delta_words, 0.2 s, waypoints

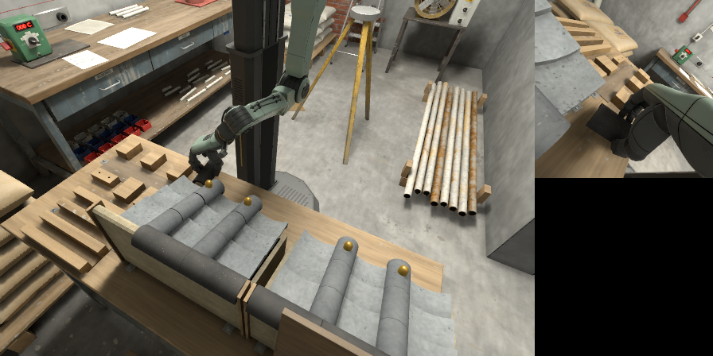R -190 712 718, 0 100 0, -94 0 34, 46, tips 20 23 148, 31 88 150, 8 88 150, -14 50 70. Base. Camera 788, 2 72 69, 100 -3 0

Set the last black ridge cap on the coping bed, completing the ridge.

R right 2 up 53 near 5 ccw 9 close 15t501520496i499490498m500490497r500500499 B500500500
